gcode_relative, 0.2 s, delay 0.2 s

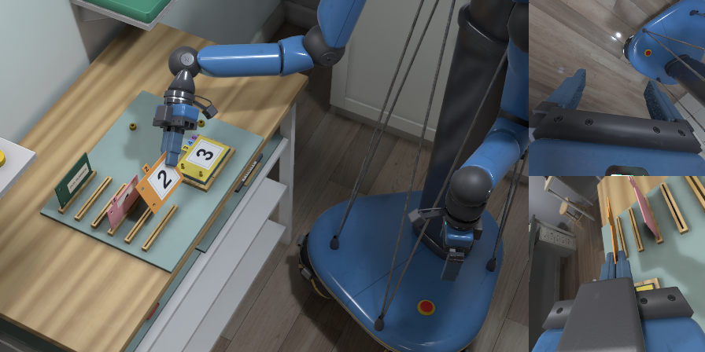R 583 -268 111, 63 58 -52, 32 -80 -50, 6. L 267 282 106, 3 -1 -100, -69 -72 -1, 94. Base. Camera 1164 850 1607, -38 -50 -78, -80 61 0

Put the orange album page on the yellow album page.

T1 G91 G1 X-19.8 Y-8.1 Z-3.7 A7.3 B4.4 C-0.3 S0.0
